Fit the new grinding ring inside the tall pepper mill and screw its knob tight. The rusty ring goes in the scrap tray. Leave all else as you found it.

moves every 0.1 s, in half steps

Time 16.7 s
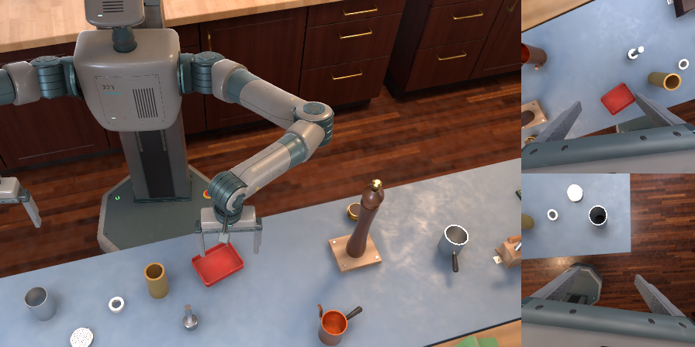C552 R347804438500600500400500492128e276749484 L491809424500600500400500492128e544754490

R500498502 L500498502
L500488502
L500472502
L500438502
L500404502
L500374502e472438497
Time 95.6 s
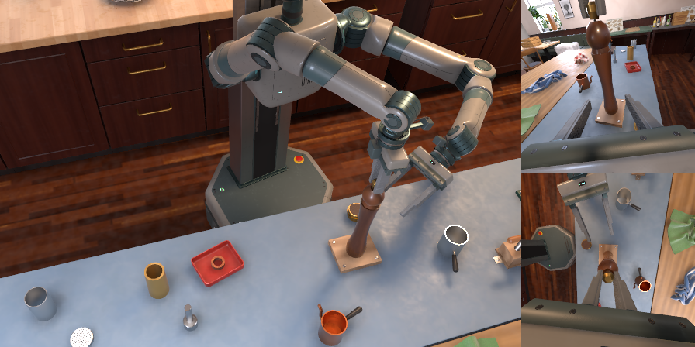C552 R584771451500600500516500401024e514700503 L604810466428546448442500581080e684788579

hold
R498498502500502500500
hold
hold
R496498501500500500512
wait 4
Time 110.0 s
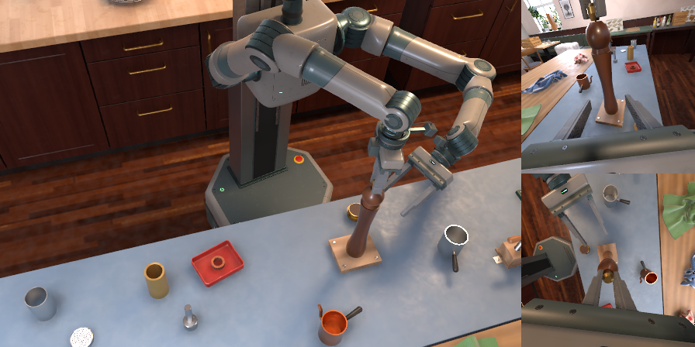C552 R584771452500600500494500400032e514701502 L604810465428546448442500582080e684788579

hold
R498498502
hold
hold
R497500504500454500500e489524468
R498498502500410500500
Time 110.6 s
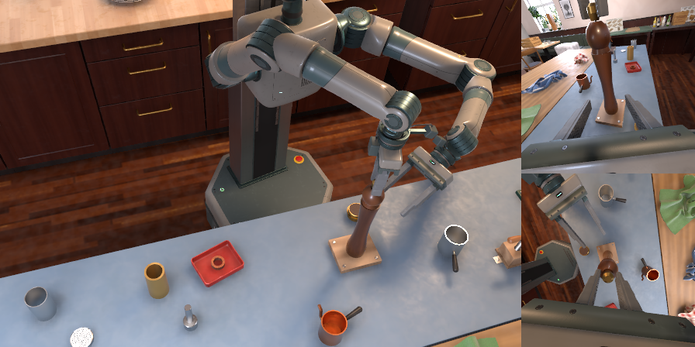C552 R584771452500600500494499400036e514701502 L604810465428546448442501581080e684788579

R496500501500372500500
R496498499500360500500
R498498502500356500500
R498498502500354500500
R498498502500352500500
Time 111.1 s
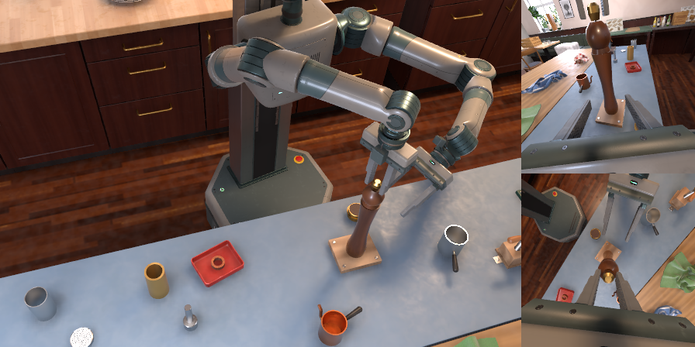C552 R584771452500600500576500435036e509707493 L603810465428546448442501581080e684788579

R498500502500352500500
R498500502500354500500
R498498502500354500500
R498498502500354500500e503532474
R498498502500352500500
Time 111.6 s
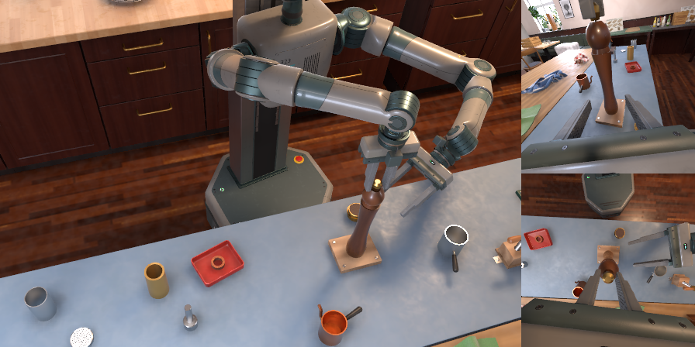C552 R584771451500600500596500529036e506714487 L604810465428546448442501581080e684788579

R498500502500352500500
R498498502500352500500
R498500502500354500500
R500498502500354500500e507530481
R498500502500354500500
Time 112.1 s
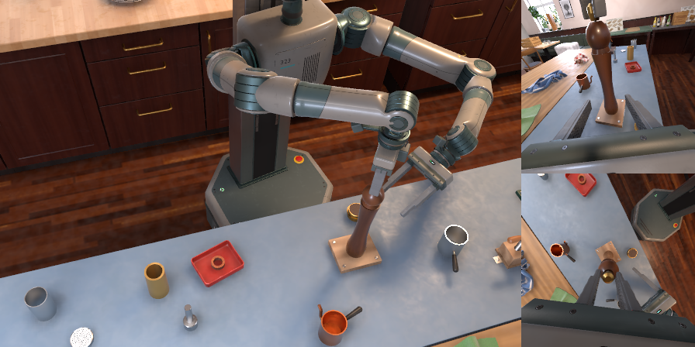C552 R584771451500600500526500597036e505719483 L603810465428546448442501581080e684788579

R498498502500352500500
R498498502500352500500
R498498502500352500500e513528486
R498498502500354500500
R497498504500354502500
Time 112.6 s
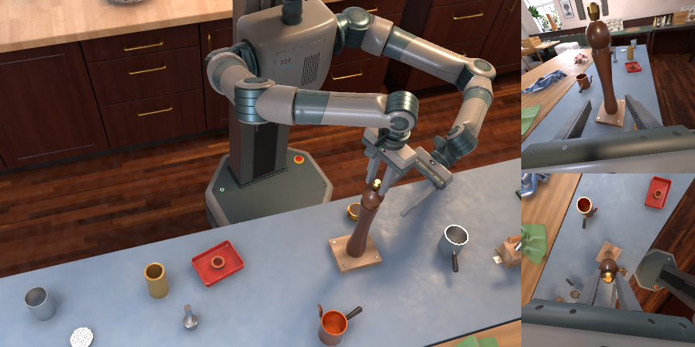C552 R584771451500600500432500573036e505724480 L603810465428546448442500581080e684788579

R498498502500354500500
R498500502500352502500
R500500502502352500500e514522490
R498500502500360500500
R499498504500398500500
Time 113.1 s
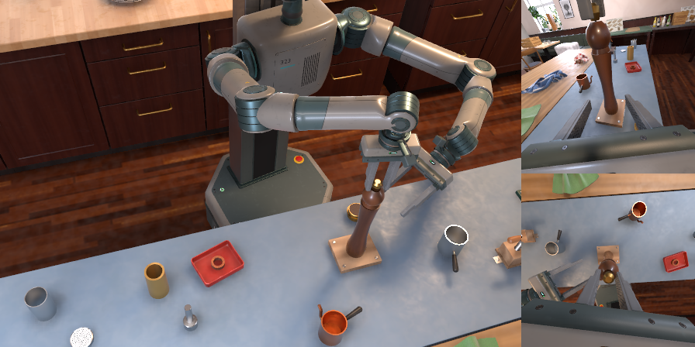C552 R584771451500600500402500482036e506728477 L604810465428546448442501581080e684788579

R498498502500442500500
hold
R498498502500494500478
hold
hold
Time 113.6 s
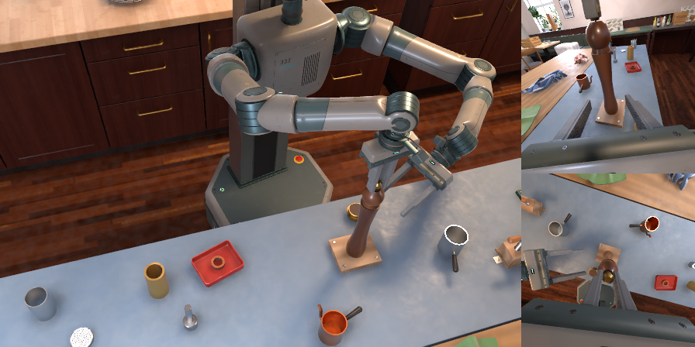C552 R584771451500600500409500458024e507729477 L603810465428546448442501582080e684788579

R499498504500500500500
R499498504500508500500
R499498504500546500500e504480513
R499498504500592500500
R499498504500628500500
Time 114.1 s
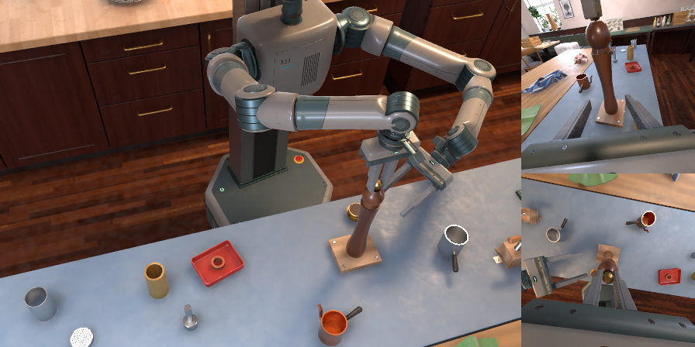C552 R584771451500600500403500476024e506727478 L603810465428546448442500582080e684788579

R499500504500644500500e503474517
R499500504500650500500
R499500504500652500500
R501500504500654500500
R501500504500654500500
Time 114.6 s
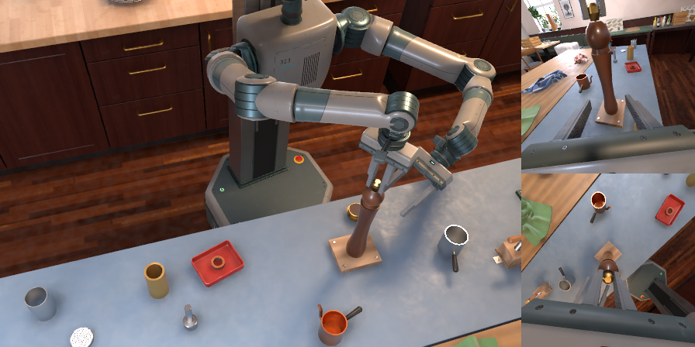C552 R584771451500600500427500569024e506722481 L603810465428546448442501582080e684788579

R501500504500654500500e511476518
R502500502500652500500
R502500502500650500500
R502500502500646500500
R502500502500646500500
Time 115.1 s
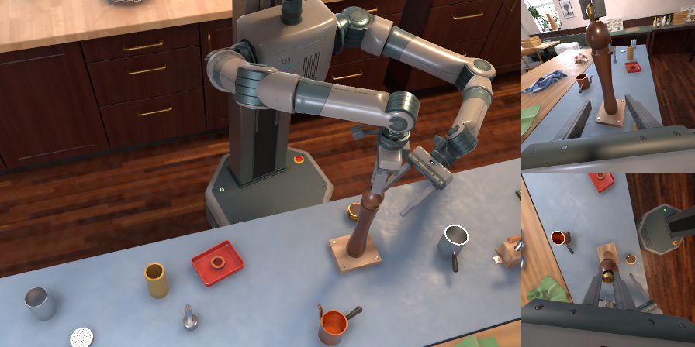C552 R584771452500600500522500598024e506716485 L603810465428546448442501581080e684788579

R502500502500648500500
R502500502500650500500
R502500502498652500500
R502500500498652500500
R502500500498654500500
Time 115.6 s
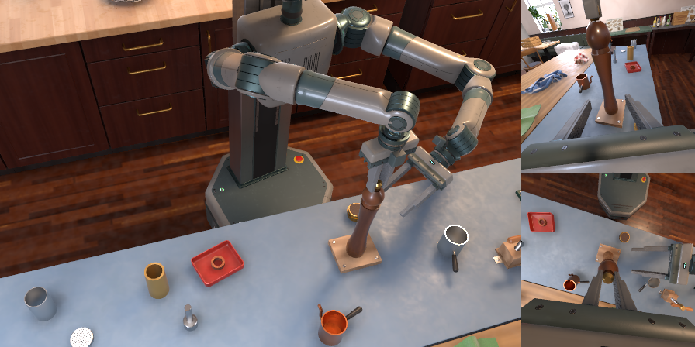C552 R584771452500600500590500543024e507712489 L603810465428546448442501581080e684788579

R500500500500654500500e521474530
R500500500500654500500
R500500500500654500500
R500500500498654500500
R500500500500654502500
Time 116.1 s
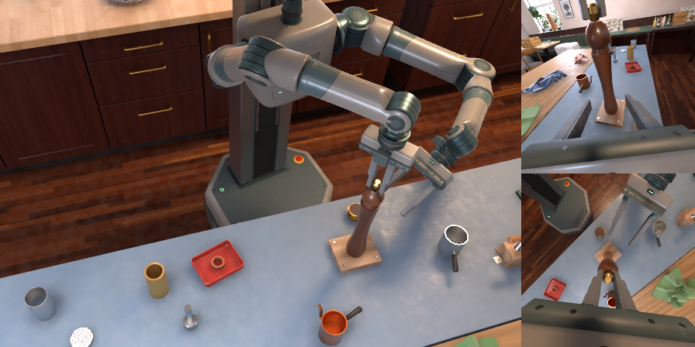C552 R584771452500600500576500435024e510706495 L603810465428546448442501581080e684788579

R500498502500650502500
R498498502500616500500
R498498502500570500512
hold
R498498502500510500500
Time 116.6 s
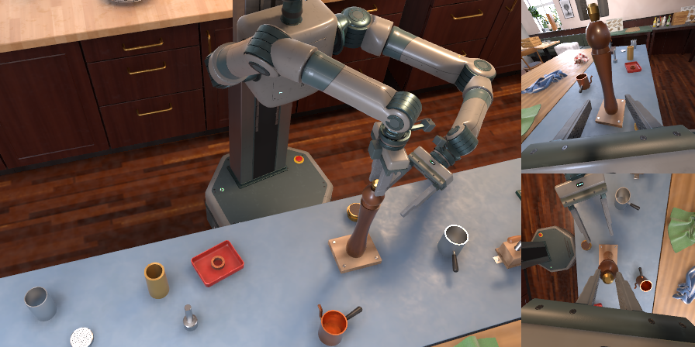C552 R584772452500600500515500401036e513702499 L604810465428546448442500581080e684788579

hold
hold
hold
R497500504500456500500e490528466
R498500502500414500500e474554439
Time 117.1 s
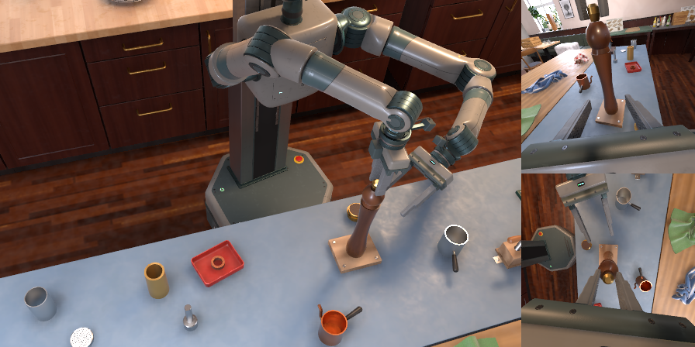C552 R585771452500600500524500403036e513703499 L604810466428546448442501581080e684788579

R496500499500378500500
R494500497500366498500
R496498499500362498500
R497498504500360498500
R497498504500358500500
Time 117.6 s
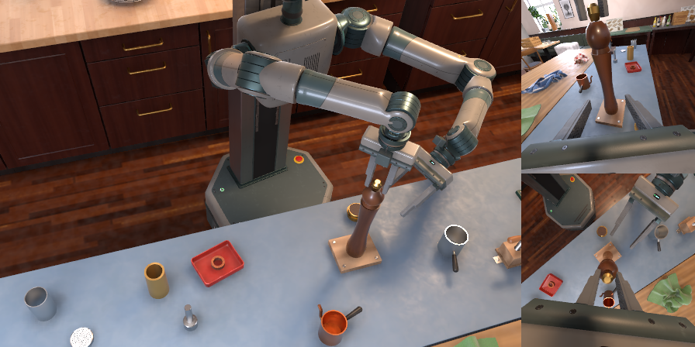C552 R584772452500600500592500460036e507712489 L603810465428546448442501581080e684788579

R496498501500360500500
R498500502500362500500e501526480
R498498502500364498500
R498498502500362498500
R496498501500360498500
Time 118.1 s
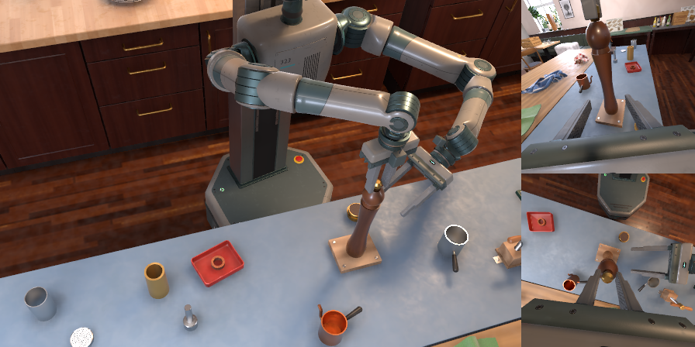C552 R584771452500600500586500551036e506716484 L604810465428546448442501581080e684788579

R496500501500360500500
R498500502500360500500e507528485
R497500504500360500500
R497498504500358500500
R497498504500358500500
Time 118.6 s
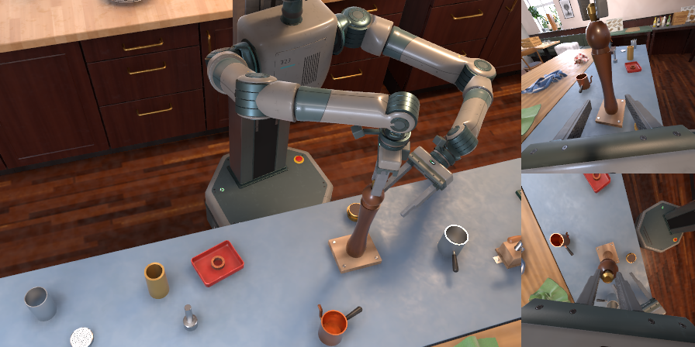C552 R584772452500600500507500600036e506722481 L604810465428546448442501581080e684788579

R498498502500358500500
R496500499500360500500
R496498501500360500500e508524489
R496498501500360500500
R498498502500358500500
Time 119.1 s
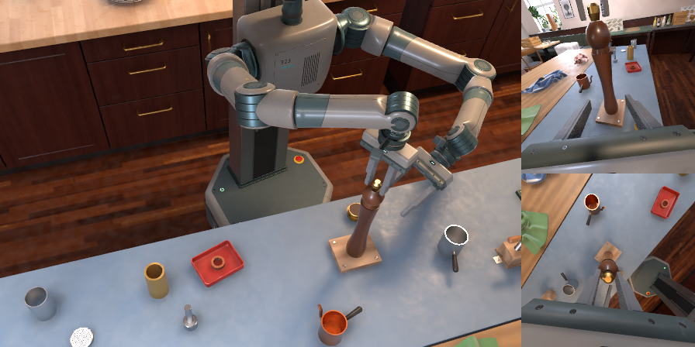C552 R584772452500600500422500562036e506726478 L604810465428546448442500581080e684788579

R498498502502358500500
R498500502502358500500e512520492
R498500502502358500500e508504499
R498498502500364500500
R495496503500398500500
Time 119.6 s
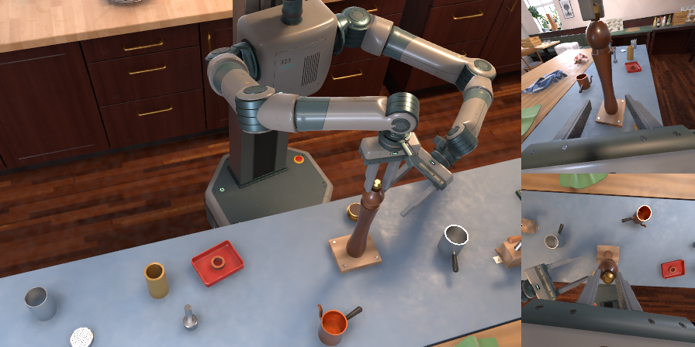C552 R584772451500600500404500472036e506728477 L604810465428546448442501581080e684788579

R497498504500440500500
hold
R498500502500492500478
R498498502
hold
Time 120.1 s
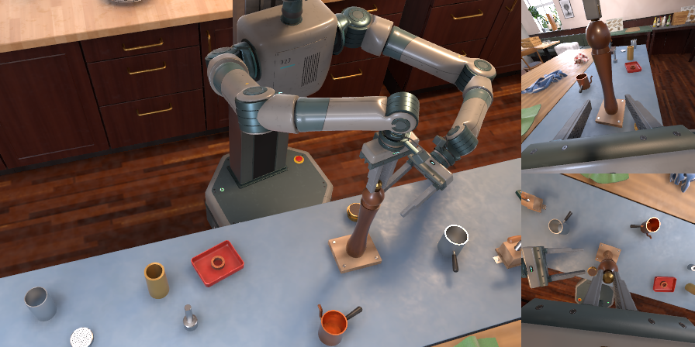C552 R584772451499600500411500455024e507729477 L603810465428546448442500581080e684788579

hold
R498498502500506500500
R498498502498542500500
R498498502498588500500e503486509
R498498502498626500500
R498498502500644500500
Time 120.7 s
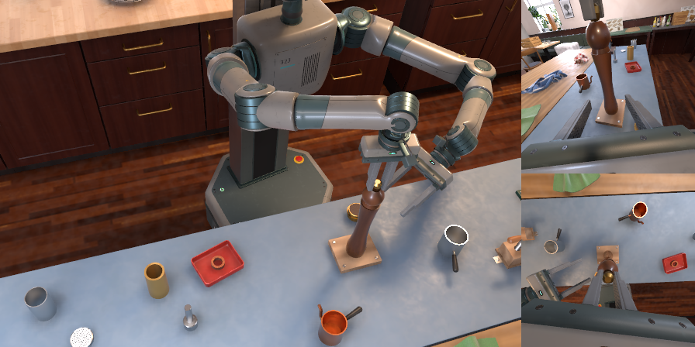C552 R584772451500600500400500499024e506727478 L603810465428546448442501581080e684788579

R498498502500650500500
R498498502500652500500e503478515
R498498502500652500500
R498498502500652500500
R498498502500652500500
